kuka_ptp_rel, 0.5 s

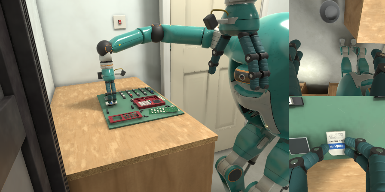R joints 114 63 -93 64 -73 78 111, 638 -311 42, 0 4 -100, -3 100 4, 28, tips 0 -23 146, 12 22 147, -12 22 147. L joints 137 84 -81 117 -61 98 -26, 414 217 242, 0 0 -100, 0 -100 0, 126, tips 0 75 145, 12 -74 147, -12 -74 147. Torso joints 384. Base. Camera 735 570 354, -27 -90 -33, -95 31 -5

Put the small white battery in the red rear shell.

R: PTP_REL {A1 -0.58, A2 -0.25, A3 -0.04, A4 -0.19, A5 -0.12, A6 -0.58, A7 -0.09}
R: GRIP(23.3)
R: SET_index({index_x 0.0, index_y -5.4, index_z -0.3})
R: SET_middle({middle_x 0.0, middle_y -5.4, middle_z -0.3})
